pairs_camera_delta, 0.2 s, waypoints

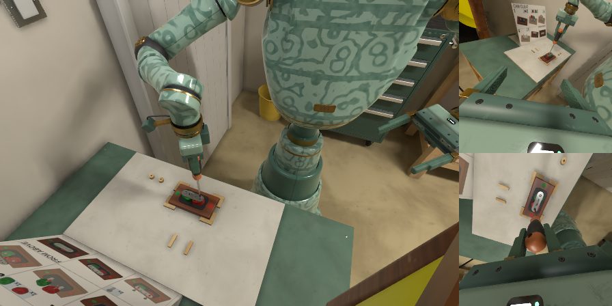R -92 26 616, 0 66 75, -23 -73 64, 33. L 391 -12 544, -89 42 16, -24 -76 61, 110. Base. Camera 709, -1 -66 -75

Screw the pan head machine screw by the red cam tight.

R: position x=-2 y=+0 z=+1 rotation rx=-0.3 ry=-35.9 rz=-41.0 grip=-9 | L: position x=+1 y=+0 z=+0 | base forward=+0 left=+0 turn_left=+0.0
